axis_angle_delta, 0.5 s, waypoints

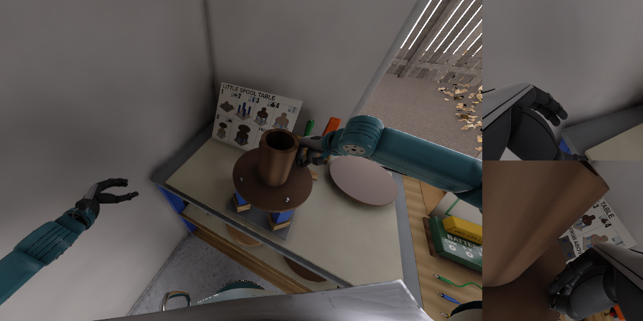R 467 -254 208, 0 0 -100, 98 19 0, 2, tips 15 38 124, 24 54 126, 6 56 126. L 457 344 156, 58 -58 -57, -71 -71 0, 57, tips 15 -11 124, 21 -83 125, 4 -83 125. Base. Head -6 48. Camera 126 -8 626, 66 -7 -74, -10 -99 0

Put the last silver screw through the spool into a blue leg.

right position: 0.0 0.0 -0.4; gripper: 0.7; thumb: 0.0 -0.3 0.0; index: 0.0 0.3 0.0; middle: 0.0 0.4 0.0
left position: 0.0 -0.1 0.0; rotation: 0.08 0.00 -1.00 1.0; thumb: 0.0 0.0 0.0; index: 0.0 0.1 0.0; middle: 0.0 0.0 0.0
base: 0.0 0.0 0.0
head: 0.1 0.0
